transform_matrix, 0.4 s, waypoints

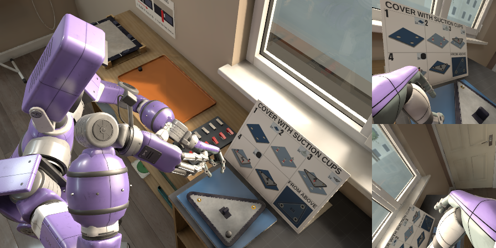R 438 -141 568, 45 67 -59, 68 -68 -25, 96, tips 15 -12 123, 21 106 124, 4 106 125, -13 107 122. L 547 74 87, 25 -68 -69, -94 -34 0, 21, tips 15 -22 124, 15 -72 126, 7 -44 74, -10 -40 66. Base. Camera 448 -602 1195, -1 64 -77, 100 0 -1
right matrix: 0.571 0.684 0.454 0.438 0.286 -0.684 0.671 -0.141 0.770 -0.253 -0.586 0.568; gripper: 0.096; thumb: 0.015 -0.012 0.123; index: 0.021 0.106 0.124; middle: 0.004 0.106 0.125; ring: -0.013 0.107 0.122
left matrix: 0.239 -0.939 0.246 0.547 -0.652 -0.343 -0.676 0.074 0.720 0.002 -0.694 0.087; gripper: 0.021; thumb: 0.015 -0.022 0.124; index: 0.015 -0.072 0.126; middle: 0.007 -0.044 0.074; ring: -0.010 -0.040 0.066
base: 0.000 0.000 0.000

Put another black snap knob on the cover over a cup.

right matrix: 0.571 0.683 0.454 0.438 0.286 -0.685 0.670 -0.141 0.769 -0.253 -0.587 0.568
left matrix: 0.469 -0.741 0.481 0.498 -0.512 -0.672 -0.535 0.223 0.719 0.005 -0.695 0.087; thumb: 0.015 -0.021 0.124; index: 0.015 -0.071 0.125; middle: 0.007 -0.044 0.073
